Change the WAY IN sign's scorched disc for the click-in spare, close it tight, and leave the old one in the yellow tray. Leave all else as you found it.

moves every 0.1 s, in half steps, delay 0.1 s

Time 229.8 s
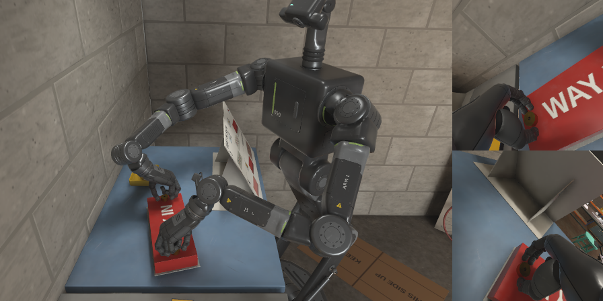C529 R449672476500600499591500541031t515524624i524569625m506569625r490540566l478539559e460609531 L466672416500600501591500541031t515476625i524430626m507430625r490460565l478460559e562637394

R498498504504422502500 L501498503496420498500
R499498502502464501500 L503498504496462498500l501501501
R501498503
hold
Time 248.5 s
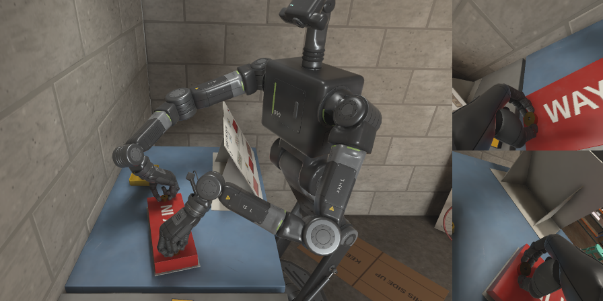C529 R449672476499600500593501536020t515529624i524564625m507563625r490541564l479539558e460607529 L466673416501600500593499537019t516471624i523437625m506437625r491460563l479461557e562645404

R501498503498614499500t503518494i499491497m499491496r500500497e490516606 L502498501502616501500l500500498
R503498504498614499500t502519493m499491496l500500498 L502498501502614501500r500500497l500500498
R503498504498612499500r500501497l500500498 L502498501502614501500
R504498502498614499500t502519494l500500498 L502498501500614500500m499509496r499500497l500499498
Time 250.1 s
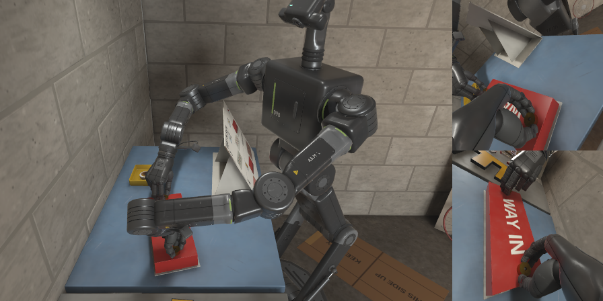C529 R449672476500600500463500407019t515530624i524563625m506562625r490543556l478542551e467618577 L467673416501600500464500407018t516471624i524438625m506438625r490458556l478458550e528616405

R503498499499498502500t501503500i500499500m500499500 L501496503499498502500t500497500i500501500m500501500
R503498499499496502500t500499500i500501500m500501500 L501498503499496502500t500501500i500499500m500499500
R503498499502488501500t500499500i500502500m500501500 L502498501500488500500t500501500i500498500m500498500
R503500499503462499500t500499500i500502500m500502500 L502498501500462500500t500501500i500498500m500498500
R503500499503434499500t500498500i500503500m500503500 L503498499500434500500t500501500i500497500m500497500
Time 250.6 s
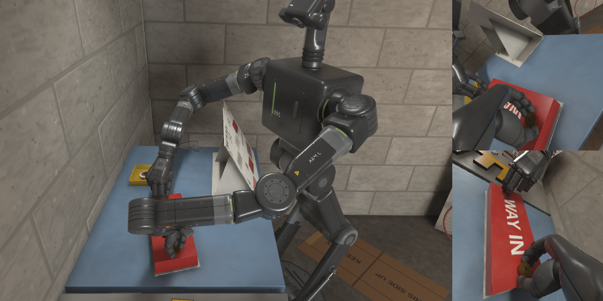C529 R449672476500600500466499406022t515527624i524565625m506564625r490543556l478542551e467618577 L466672416500600500466500406022t516474624i524437625m506437625r490458556l478458550e529616404

R500498500500418500500t500496499m500504499 L503500499500416500500t500503500i500494500m500495500r500501502l500501501
R500498500500414500500 L504498497500412500500r500503503l501502505
R502498501498410499500t499497500m500502500 L503498499499410502500t499502500m500497500r500501506l500501504
R503498499498400499500t500499500m500501500r500499502l500499501 L504498500499402502500t499500500r500501504l501502504
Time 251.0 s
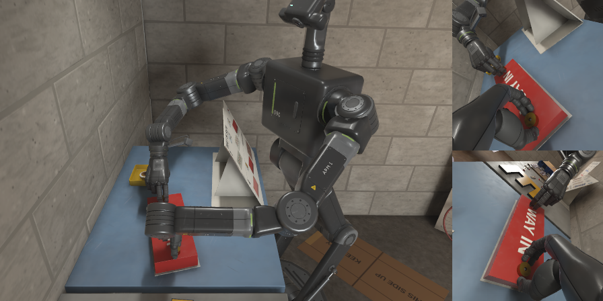C529 R449672476500600501515501401029t515524623i524568625m506568624r490543556l478542551e464614573 L466672416501600500516500401030t516477624i524432625m506432625r490459558l478459552e542625397

R503498499500392500500 L504498502500392500500m500499500r500500503l500501504
R503498499500386500500t500501500m500501500e482492395 L503498499500386500500t500499500r500500502l501501504
R503498499500386500500r500500501l501500501 L502498501502388501500r500500502e562546511
R502498501500386500500i500501500r500500502l501500501 L502498501501388503500r500500502e544556533
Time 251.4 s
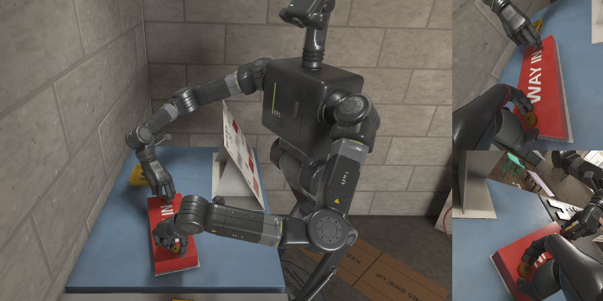C529 R449672476500600500576500434030t515523624i524568625m506569624r490542558l478541552e461615558 L467672416501600499576499435031t515477624i524431625m506430625r490460563l478461558e559632391

R502498501502384501500t501503500i499500500m500499500r500499508l501498507e498472383 L503500504499384502500r500500502l500500501
R501498503501382503500t500500501i500502501m500501501 L501498503498382499500r500500502
R501498503501382503500 L501498503500382500500
R501498503502382501500e515476415 L499498502500382500500
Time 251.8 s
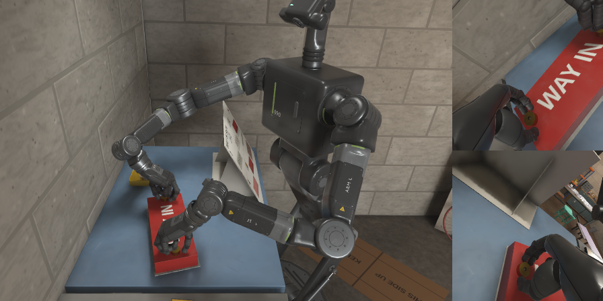C529 R449672476500600499600500507029t515525624i523569625m506569625r490541564l479539558e460610536 L467672416501600500600499507031t515476624i524431625m506430625r490460565l479461559e565642399

R499498502504384502500l500500501e511462429 L501500503498382499500
R499498502503408504500 L501498503496408498500
R498498504501452503500 L503498504496452498500
R501498503502486501500
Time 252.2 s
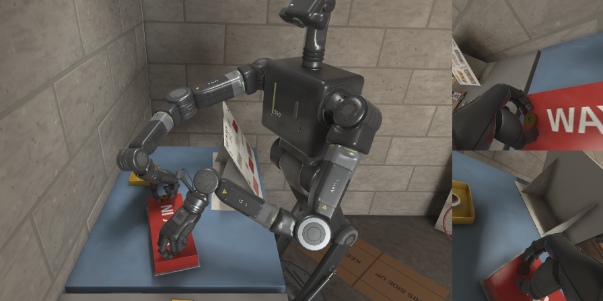C529 R449672476500600499569500573031t515524625i524570626m506570625r490541566l479539560e461604523 L466672416499600501569500573031t515476624i524431625m506430625r490460566l479461559e557649414

hold
hold
R502500501t500504500i500495500m500496500 L502500501501502498500t500496500i500503500m500503500
R501500503500502500500t500506500i500493500m500495500 Lt500495500i500505500m500505500
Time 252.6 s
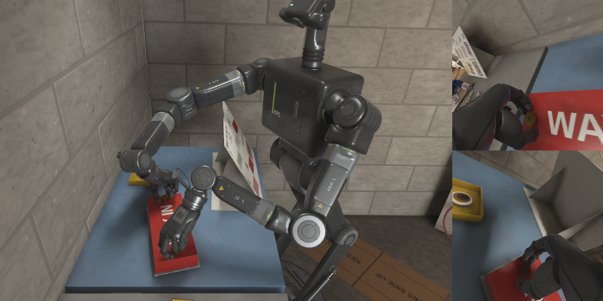C529 R449672476500600500564500577031t515524625i524570626m506570625r490541566l478539560e462604522 L467672416500600500564500577031t515476624i524431625m506430625r490460566l479461559e555649415

R503498504500506500500t500506500i500493500m500495500 L502498501500504500500t500495500i500505500
R503498504500508500500t500506500m500495500 L502498501500508500500t500495500i500505500m500505500
R502500501499514502500t501507498i499496499m500497499l500500499 L502498501500516500500t500499500i499501500m501500500
R502500501499526502500t502515495i499493497m500494497r500500497l501500497 L502498501500526500500t501492498i499504499m500503499r500500499l500500499
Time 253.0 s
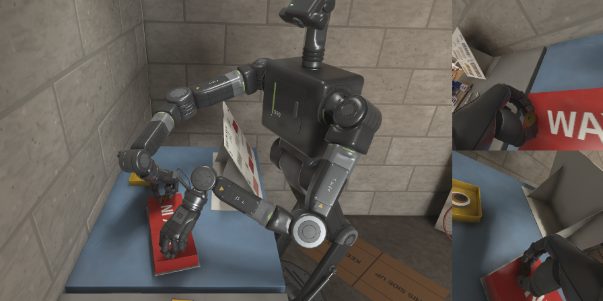C529 R449672476500600500566500575021t515528625i524564626m506565626r490541566l478539560e462604523 L467672416500600500566500575022t515472625i524435626m506435625r490460566l479461559e555649415

R502500501500558500500t502519493i498490496m500492496e496506520 L502498501500558500500t501484495i498508497m500506497r500500497l501500497
R502498501498590499500m500491496r500500497l501501497 L502498501500590500500t501480493i499511496m499509496
R502498501498610499500t503519493r500500497l501501497 L502498501500610500500r500500497
R502498501498614499500e485514587 L502498501502614501500t501480493i499510497m500510496r500500497l501500497
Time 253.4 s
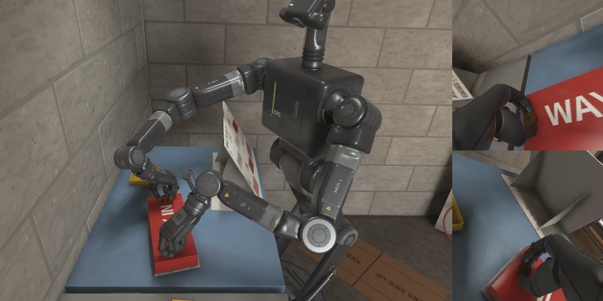C529 R449672476499600500588501547018t514530624i524563625m506564625r490541563l479539557e461606527 L467673416501600500588499547018t516469624i524436625m506436625r490460563l479461557e561647407

R502498501500614500500r500500497l500500498 L501498503502614501500
R502498501500614500500r500500497l500500498 L501498503502614501500r500500497
R502498501498614499500 L501498503502614501500m500509497r500500497l500500498
R502498501497614501500r500501497l500501498e504504614 L502498501503614499500
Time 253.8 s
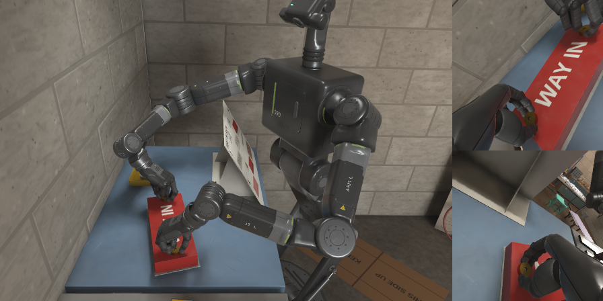C529 R449672476500600501596501472018t515530624i524562625m506564625r490541559l479540554e458609545 L467673416501600499596499473017t516469624i524437625m506436624r491460560l480461554e564638394

R502498501497614501500 L501498503503614499500
R500498500499612502500 L501498503502614501500t501480493r499499498l500499499
R500498500498604499500r499501499l500501499 L503496504504604502500
R500498500497594501500 L503496504502594501500
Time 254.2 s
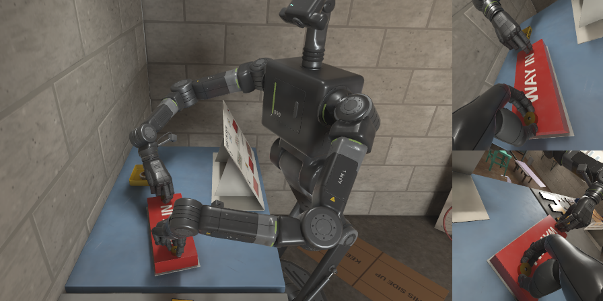C529 R449672476500600501550501413018t515530624i524562625m506564625r491541557l479541552e460609566 L467673416501600499551499414017t516469624i524437625m506437625r491460558l479461553e552629393

R502498501499586502500e514502542 L503498504500588500500r500498499l500499499
R503498499500584500500e522532530 L503498504500586500500
R503498499500584500500e532566520 L503498504500586500500
R500498500497566501500e529562509 L503496504500566500500
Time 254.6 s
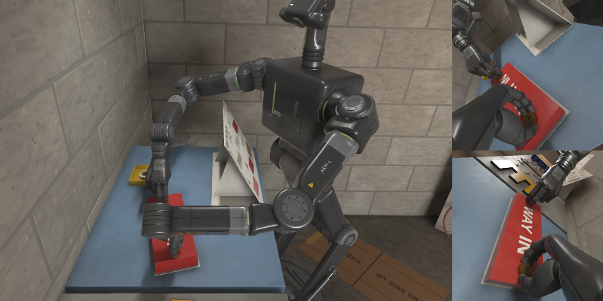C529 R449672476500600501492501400018t514530624i524562625m506564625r490542556l478542551e463610575 L466673416500600500492500400017t516469624i524437625m506436625r490458556l478459551e536621400

R500496500499536502500
L504496502500510500500
R501496498502502501500 L504496502t499480493r499499499l500499500
hold
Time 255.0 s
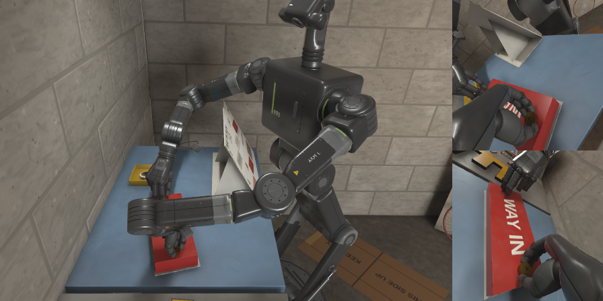C529 R449672476500600500464500407018t514530624i524562625m506564625r490542556l478542551e467617577 L466672416500600500464500407017t516470624i524437625m506437625r490458556l478459551e528616405

hold
Rt503514496i499494498m499494497 Lt499486496i498506499m500506498
R500496500500498500500t501504499i500498499m500498499 L503498504500498500500t500496499i500502499m500502499
R500496500500496500500t500499500i500501500m500501500 L503498504500496500500t500501500i500499500m500499500
